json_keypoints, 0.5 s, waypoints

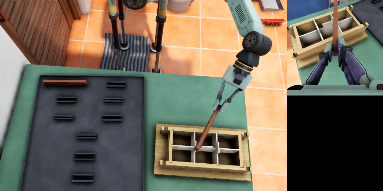R 753 348 178, 67 -34 -66, -44 -90 1, 11. Base. Camera 1089 78 1048, -38 -1 -93, -7 100 2
{"arm": {"points": [672.6, 389.1, 257.2, 760.4, 362.5, 178.2, 746.5, 334.4, 178.4]}, "base": [0.0, 0.0, 0.000]}

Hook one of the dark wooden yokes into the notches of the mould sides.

{"arm": {"points": [707.6, 463.1, 247.1, 798.7, 465.7, 168.5, 797.0, 445.7, 168.4]}, "base": [0.1, 0.0, 0.000]}
